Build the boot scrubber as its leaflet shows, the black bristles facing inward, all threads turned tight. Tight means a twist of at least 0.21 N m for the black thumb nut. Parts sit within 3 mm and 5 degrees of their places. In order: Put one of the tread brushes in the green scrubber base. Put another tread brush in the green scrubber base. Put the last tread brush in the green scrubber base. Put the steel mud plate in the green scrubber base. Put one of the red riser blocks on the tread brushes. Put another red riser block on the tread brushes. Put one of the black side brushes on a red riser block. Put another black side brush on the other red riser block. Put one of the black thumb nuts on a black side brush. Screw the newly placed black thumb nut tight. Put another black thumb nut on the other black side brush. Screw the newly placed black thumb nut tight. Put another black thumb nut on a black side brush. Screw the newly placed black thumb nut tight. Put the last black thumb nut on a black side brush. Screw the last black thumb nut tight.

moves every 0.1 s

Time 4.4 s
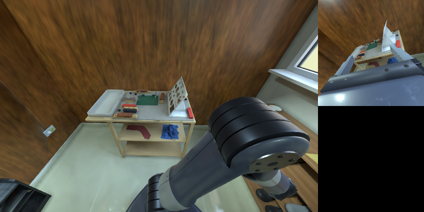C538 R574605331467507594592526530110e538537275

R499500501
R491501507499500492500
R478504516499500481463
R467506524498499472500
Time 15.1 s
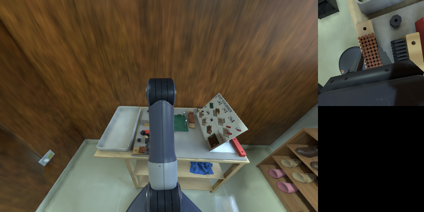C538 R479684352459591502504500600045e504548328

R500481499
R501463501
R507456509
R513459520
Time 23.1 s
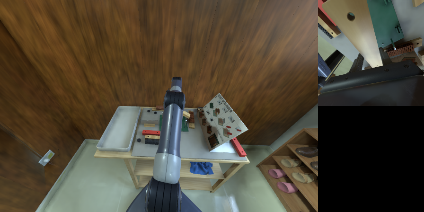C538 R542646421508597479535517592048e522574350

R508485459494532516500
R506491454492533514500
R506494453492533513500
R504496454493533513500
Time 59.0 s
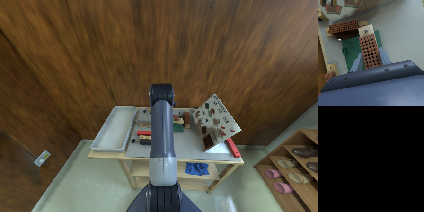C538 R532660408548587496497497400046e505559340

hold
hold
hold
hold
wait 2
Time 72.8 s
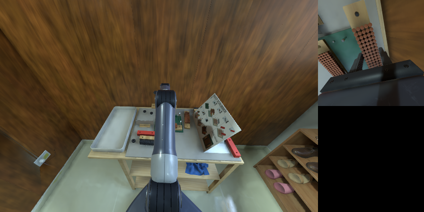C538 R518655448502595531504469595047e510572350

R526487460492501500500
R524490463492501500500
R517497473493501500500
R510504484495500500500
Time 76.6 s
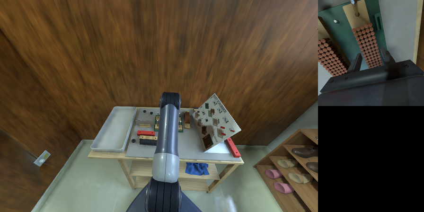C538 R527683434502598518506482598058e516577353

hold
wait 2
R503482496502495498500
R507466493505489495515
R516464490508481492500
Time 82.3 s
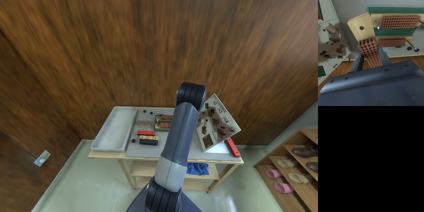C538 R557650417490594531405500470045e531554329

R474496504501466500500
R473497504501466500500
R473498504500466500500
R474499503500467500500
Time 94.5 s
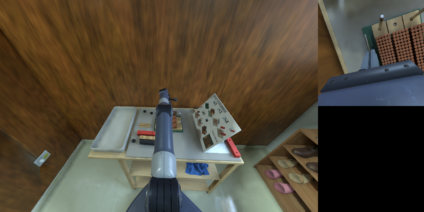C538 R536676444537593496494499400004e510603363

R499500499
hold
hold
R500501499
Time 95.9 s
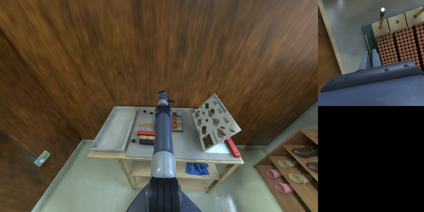C538 R535680445540592497494499400016e509605364

hold
hold
hold
R492482499502499501500
R484465499504499502530
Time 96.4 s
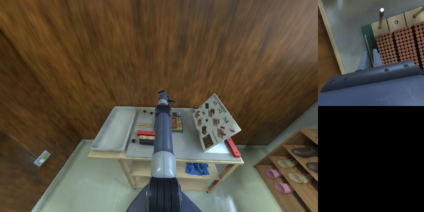C538 R534677444539592498495500400016e508602363

R481465496508499503500
R482476491512498505500
R483481489514497506500
R482480486516497507500
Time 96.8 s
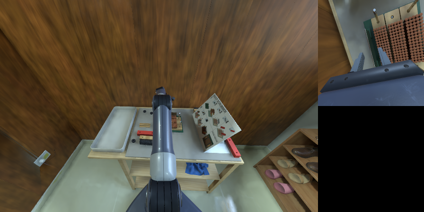C538 R526666442533593514497516401046e506579355

R476482478517497509500
R471483469518496512500
R468487462515496513500
R467491457511497514500
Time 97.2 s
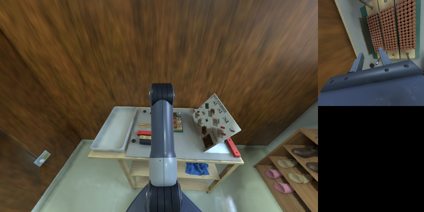C538 R514658431517590539497540409046e505556337

R466495454506497515500
R467499454500497515500
R466505453494496516500
R465509452488496516500
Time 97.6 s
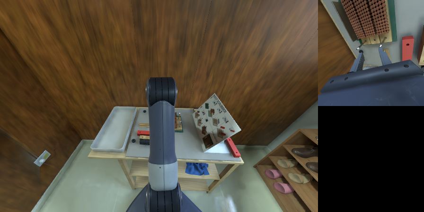C538 R499657412495590542492542410046e504546324

R465516451482496517500
R465521455477495517500
R468530466477495515500
R472537478479495512500
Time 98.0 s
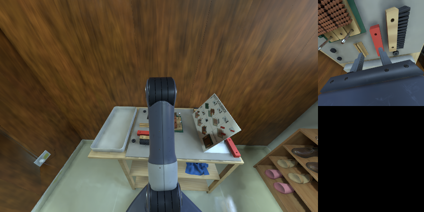C538 R485666393472595515490512401046e503547327

R480535489487497507500
R488526497495499503500
R495514499
hold
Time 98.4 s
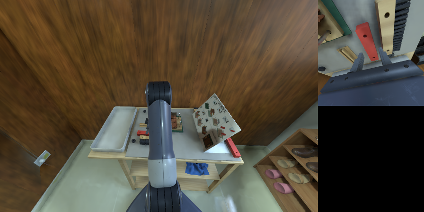C538 R479678390466594503492500400046e502555336

hold
hold
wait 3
R496509501
R493519502499500499500
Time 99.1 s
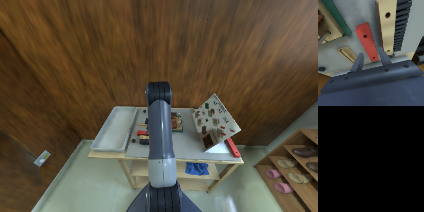C538 R478679391465594503492500400046e501556337

R492520502
R494515500
R497509500
hold
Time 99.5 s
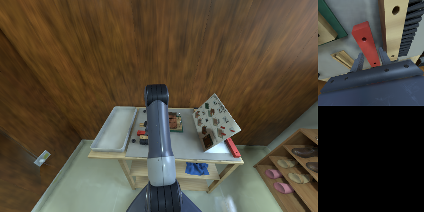C538 R476687391466594502492499400046e499561341

hold
R500499499500500500460
R500499499500500500460
R500499499500500500460
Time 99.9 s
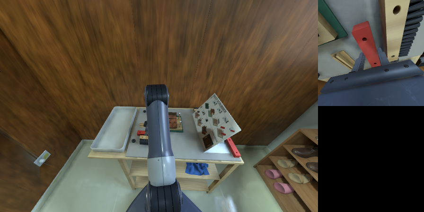C538 R476687391466594502492499400036e499561341

R500499499500500500464
hold
hold
R501481499
R501463500500502500500
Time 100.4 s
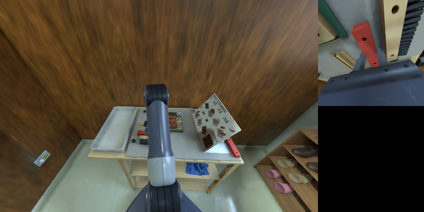C538 R476684391466594502492499400035e500559339

R505454505500512500500
R509455512500523500500
R514461519500529501500
R517470523500532501500
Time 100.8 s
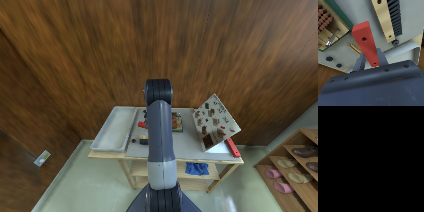C538 R479665397468594512463499407035e502549329

R520478526500533500500
R521482527501534500500
R521486528501534500500
R521488527500533500500
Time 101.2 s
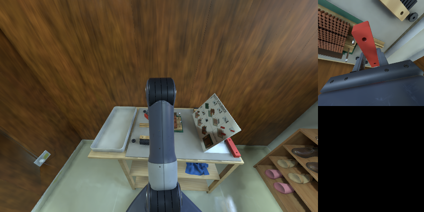C538 R488657409478594526422499437035e503548327

R522491526500533500500
R521493525500534500500
R520496523501534500500
R517499519501531500500
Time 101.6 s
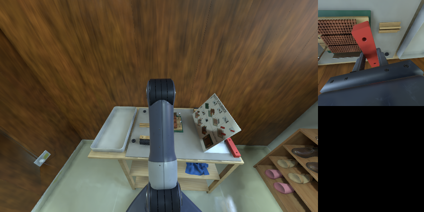C538 R498654420494594533401500483035e503550330

R510505511500522501500
R504508504500513500500
R502505501501506500500
hold
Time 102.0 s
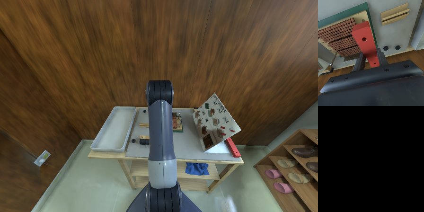C538 R501657423502594534400500506035e503552333

R500499499
hold
R500499499
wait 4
R501503500499500500500
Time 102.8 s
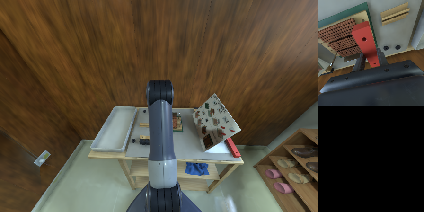C538 R501657423502594534400499506035e503552333

R501506500
R501507500
R501506499500500499500
R501506499
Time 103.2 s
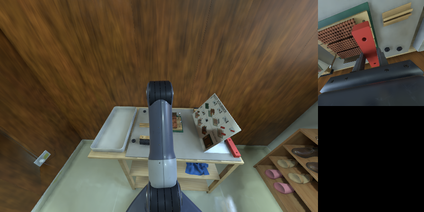C538 R501660423502594533400500506035e503554335

R500505499
hold
hold
hold
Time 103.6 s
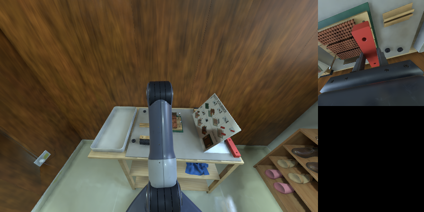C538 R501662423502594533400500506035e503554335

R500513500
R500528500
R500533499
R500529499
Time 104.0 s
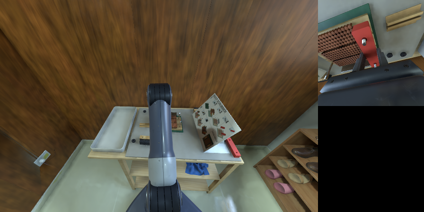C538 R501672423502594533400500506035e502559340

R500521499
R500512499
R500504499
hold
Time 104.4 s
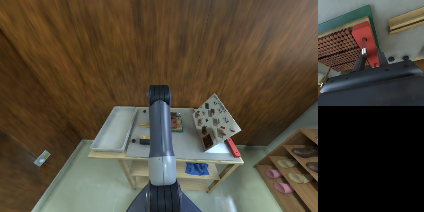C538 R501678423502594533400500506035e502562343

hold
hold
R500499499500500500512
hold
hold
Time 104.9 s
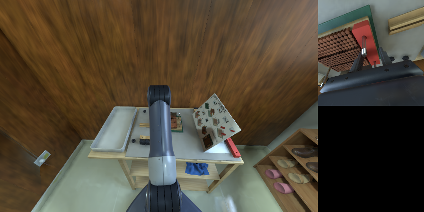C538 R501678423502594533400500506047e502562343

hold
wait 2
R511488492501504503500
R522478485501509505515
R533475479501514507500
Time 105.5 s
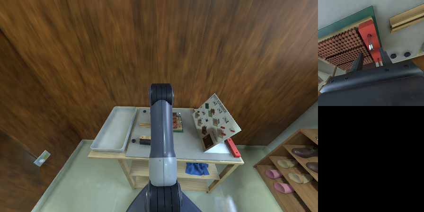C538 R506674420501594534401497512051e505558339

R540479476500517509500
R543481474499519510500
R541483472498520510500
R540483468497521509500
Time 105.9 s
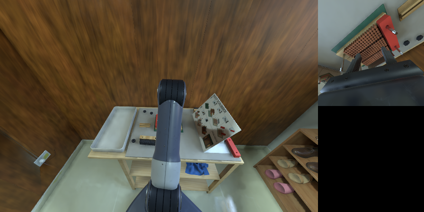C538 R521666411497594534408485536062e514550329

R539485465497522509500
R537487463498524509500
R536489462498526509500
R534492461498527510500
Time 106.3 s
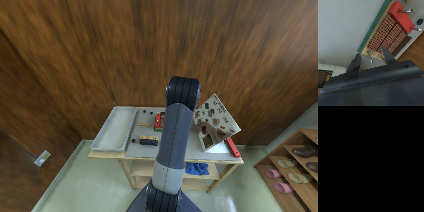C538 R539659393496595532433473569062e521543317

R535493459499528510500
R535494460500529510500
R535494460501530510500
R535495460501530511500
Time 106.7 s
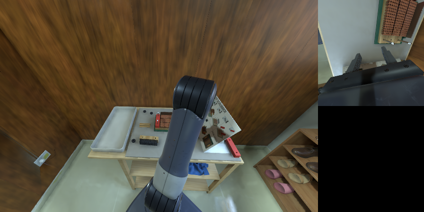C538 R554656376495594535473465590062e525539306

R535496461501530511500
R535497462502530511500
R536497462502530512500
R538498463502531513500
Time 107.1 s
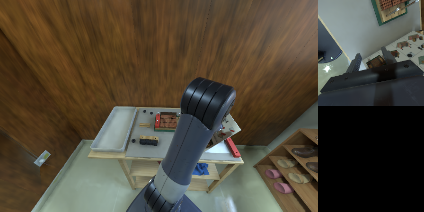C538 R570654359495592540522462590062e530537297

R539498464502531513500
R541498466502531513500
R542499467502531514500
R543500471501529514500
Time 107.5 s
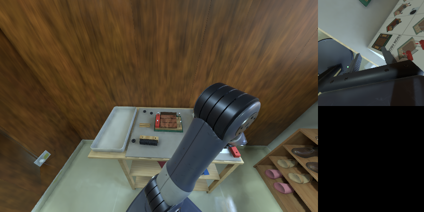C538 R587654343497589545568469567062e537538291

R545500474501529514500
R548500480501529514500
R549501487501527512500
R552503495500524511500
